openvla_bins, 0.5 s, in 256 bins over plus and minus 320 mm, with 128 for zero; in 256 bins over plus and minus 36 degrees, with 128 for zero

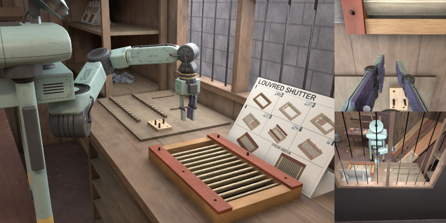R 78 15 1273, 0 95 32, -89 15 -43, 22. Base. Camera 541, 1 -95 -32

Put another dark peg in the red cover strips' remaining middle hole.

92 118 164 128 128 128 47 128 128 128
